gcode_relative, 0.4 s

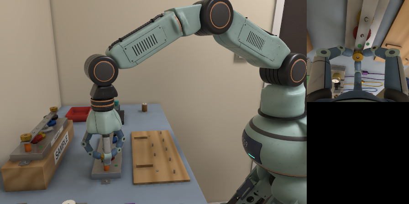R 595 220 903, 0 1 -100, -96 28 0, 26, tips 0 -21 132, 18 11 133, -18 10 132. Base. Camera 507 792 1236, -7 -96 -28, -100 7 1

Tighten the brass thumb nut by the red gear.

G91 G1 X0.0 Y0.0 Z0.0 A0.0 B0.0 C1.0 S24.0
M100 (thumb) 0.0 2.5 0.0
M100 (index) -1.6 -1.1 0.1
M100 (middle) 1.6 -0.6 0.1
